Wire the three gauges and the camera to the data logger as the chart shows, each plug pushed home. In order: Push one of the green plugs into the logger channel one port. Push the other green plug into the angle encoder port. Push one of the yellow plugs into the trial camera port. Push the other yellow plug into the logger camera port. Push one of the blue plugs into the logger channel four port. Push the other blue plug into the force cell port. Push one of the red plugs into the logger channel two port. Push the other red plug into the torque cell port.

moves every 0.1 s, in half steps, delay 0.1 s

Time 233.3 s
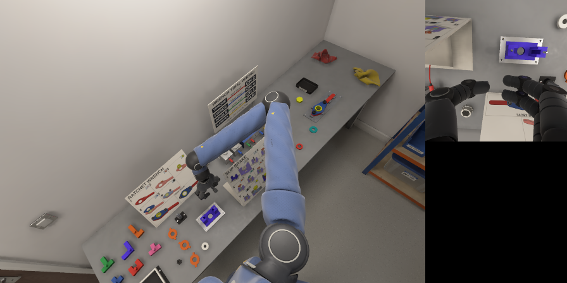C558 R450819359500600501426501433022t500477659i515521660m485522661e538696409

R581514409e532516496
R597522425e556524491
R603526443e574524486
R609536470e604520479
R607544494500498500500
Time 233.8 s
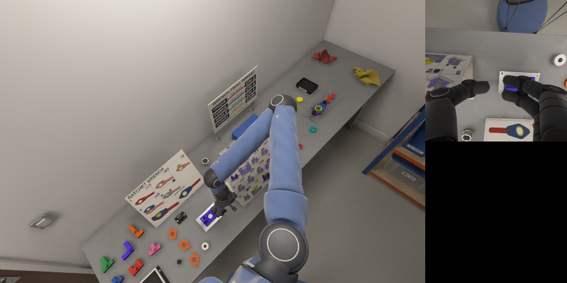C558 R474825339500600500426500433022t500477659i515521660m485522661e545701408

R603550516
R600552529
R596552538
R593550540
R589548541
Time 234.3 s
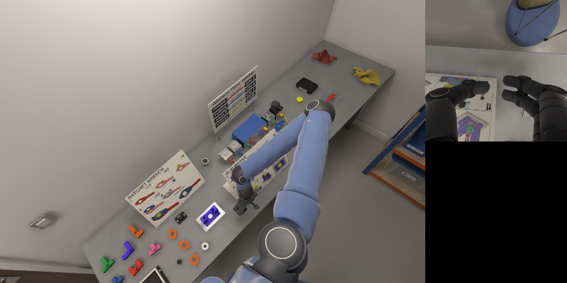C558 R505841347500600500427500432022t500477659i515521660m485522661e587702395

R580544545500500500500
R572540549
R563536551
R550536548
R537538540
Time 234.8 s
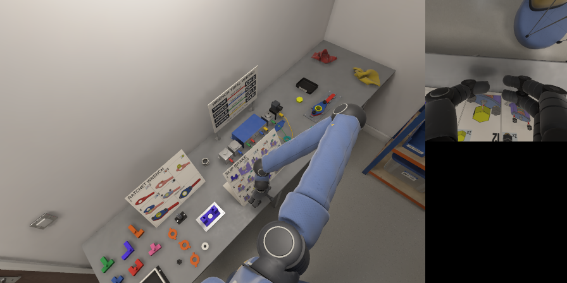C558 R523854361500600500427500432022t500477659i515521660m485522661e604697384

R520532528
R506524516
R500512506
hold
hold
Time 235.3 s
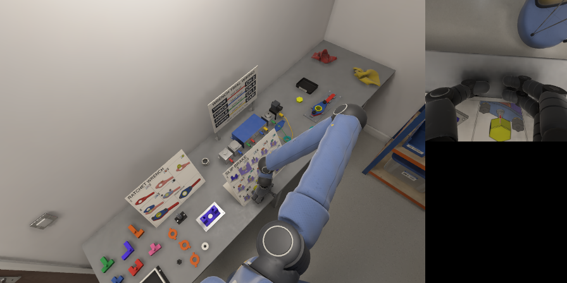C558 R526860366500600500427500432022t500477659i515521660m485522661e604697385

hold
hold
R491498502
R482498506
R478496507
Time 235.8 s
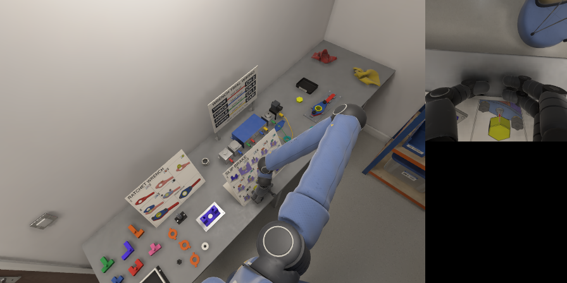C558 R524860366500600500426500432022t500477659i515521660m485522661e603698385

R476496506
R475498508
R475498508
R475496508m500500499
R475496508
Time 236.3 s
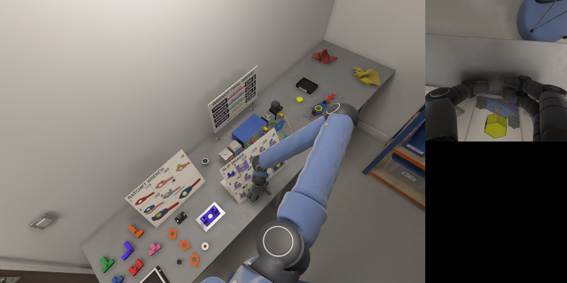C558 R517860369500600500427500432022t500477659i515521660m485521660e597700389

R475498508
R478498507m500501500
R483496504
R487494501m500501501
R492494500
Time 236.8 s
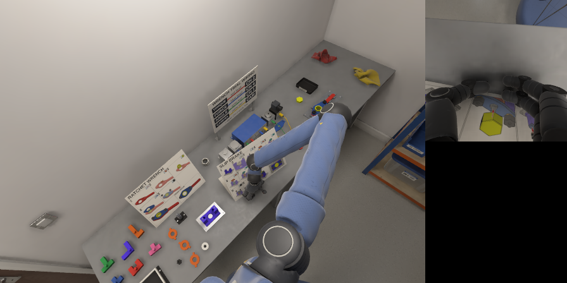C558 R512859371500600500427500432022t500477659i515521660m485521659e593702391

Rm500501501
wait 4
R502498499
hold
hold
Rm500499500
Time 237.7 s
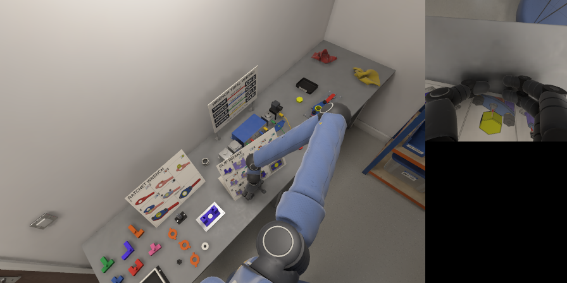C558 R512859371500600500427500432023t500477659i515521660m485522660e593702391

hold
R503494495
R516482479
R526466463
R521442456
R511422457
R499410463
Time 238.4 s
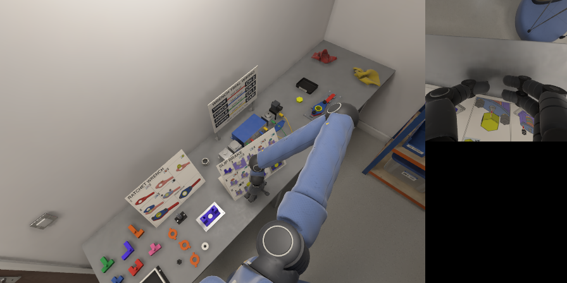C558 R516852365500600500426500432022t500477659i515521660m485521660e600698387

R492408465
R491414469
R493424471
R495444478
R497466487
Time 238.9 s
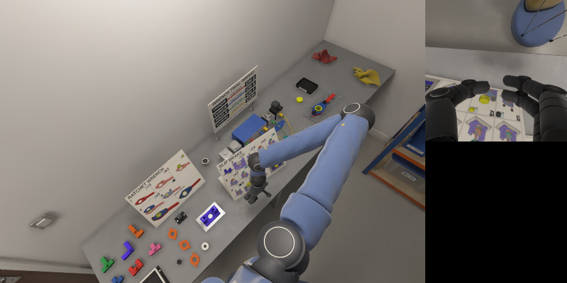C558 R515829357499600500427500432022t500477659i515521660m485521660e608693382

R498484493
R499494496
hold
hold
hold
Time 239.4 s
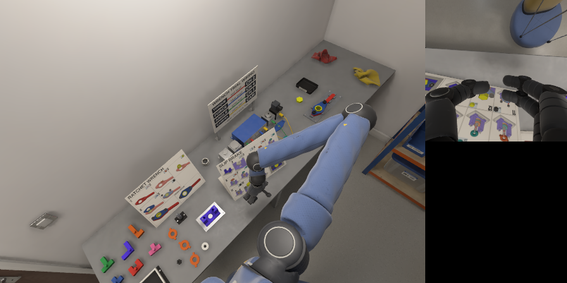C558 R514825355500600500427500432022t500477659i515521660m485521660e609693381

hold
hold
hold
hold
hold
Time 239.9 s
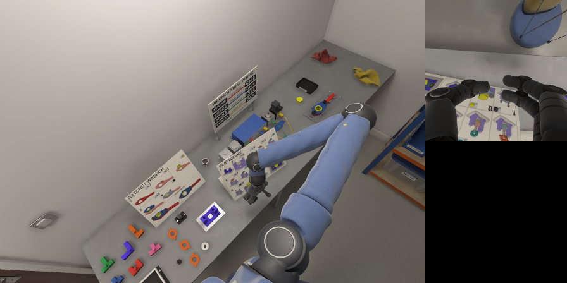C558 R514824355500600500427500432022t500477659i515521660m485521660e609693381

hold
hold
hold
hold
hold
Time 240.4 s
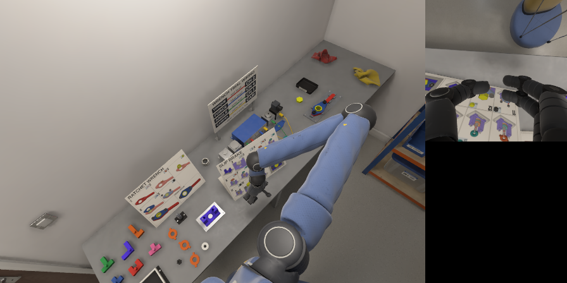C558 R514825355500600500427500432022t500477659i515521660m485521660e609693381

done
